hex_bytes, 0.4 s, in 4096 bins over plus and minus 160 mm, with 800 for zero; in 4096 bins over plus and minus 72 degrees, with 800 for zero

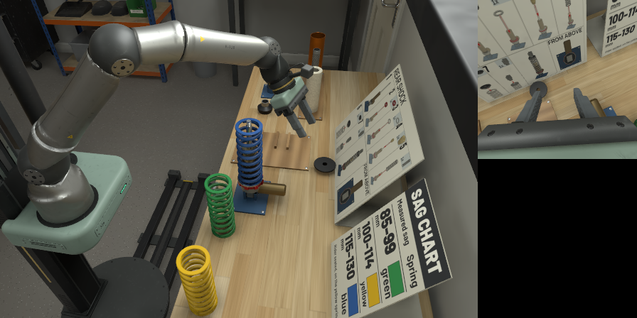R 154 598 771, 48 83 -27, -50 0 -87, 55. Camera 800, -3 68 74, 100 4 0

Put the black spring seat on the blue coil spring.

6C2578C9A8297D47B72FE
